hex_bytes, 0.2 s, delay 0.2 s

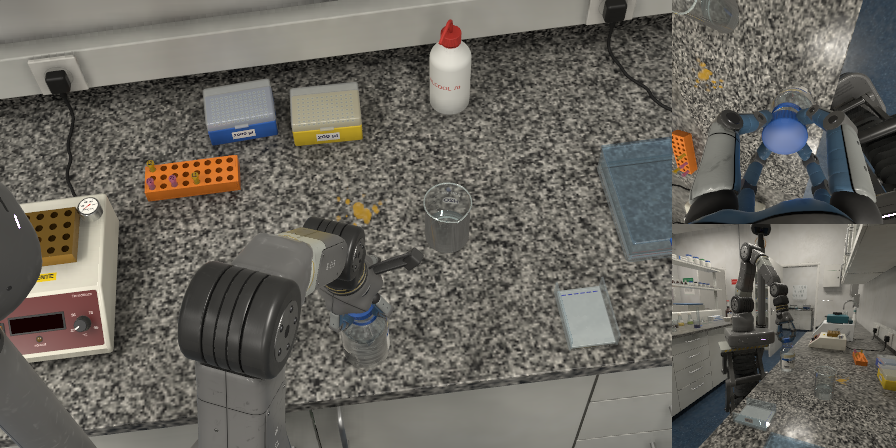R -64 1129 638, 8 97 24, -52 25 -82, 41, tips 0 -26 122, 27 0 122, 0 28 123, -26 0 123. Camera 1283, -7 83 56, 100 8 0

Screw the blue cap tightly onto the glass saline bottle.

7FE7F682C70483D801CB9800800800800800800800800800800800800
